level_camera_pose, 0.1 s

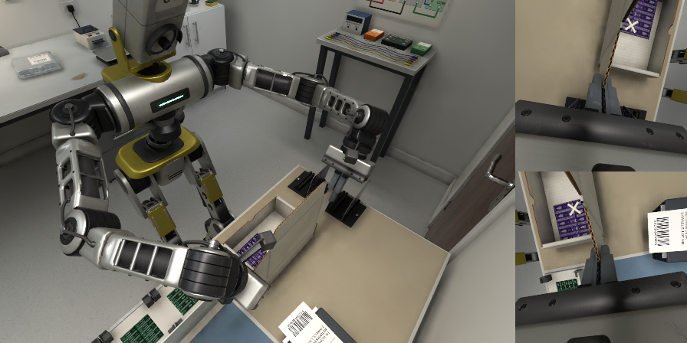R 4 563 247, 31 88 35, 75 0 -66, 2. L 202 562 466, -31 88 -35, -75 0 66, 2. Base. Camera 707, 2 72 70, 100 -3 0
R501641312531588535575500434002 L550640366469588465425500566002 B500500500

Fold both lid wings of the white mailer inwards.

R500641312533588533571500430000 L550640367471588463421500562000
